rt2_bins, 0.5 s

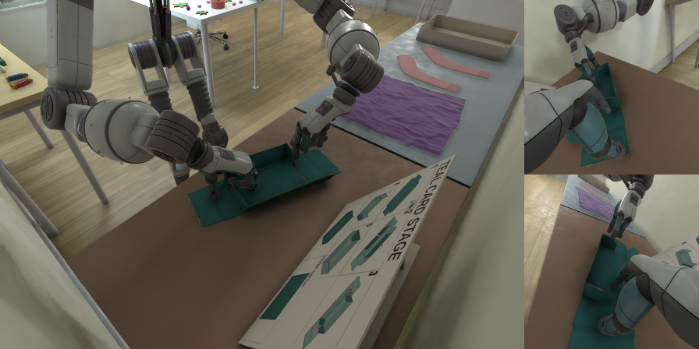R 676 -137 21, -4 2 -100, 32 95 0, 50, tips 21 10 153, 21 106 154, 8 54 93. L 667 128 36, -5 0 -100, -2 100 0, 49, tips 22 -11 153, 21 -105 154, 9 -55 93. Base. Camera 1136 -379 596, -57 41 -71, 57 82 2

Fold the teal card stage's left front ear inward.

0 128 128 128 128 128 128 153 129 129 128 128 128 128 128 128 128 111 98 123 128 128 128 149 128 128 128 128 128 128 128 128 128 128 128 128
